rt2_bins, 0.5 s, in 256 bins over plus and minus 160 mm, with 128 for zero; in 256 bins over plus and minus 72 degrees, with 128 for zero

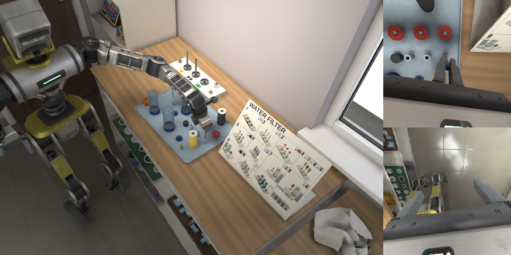R 288 -283 298, 0 0 -100, 0 -100 0, 110. L 577 405 108, 10 24 -97, 92 -39 0, 9. Base. Camera 1129 -305 1111, -45 50 -74, 74 67 0

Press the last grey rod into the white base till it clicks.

0 128 128 128 128 128 128 0 119 138 167 128 128 128 255 128 128 128
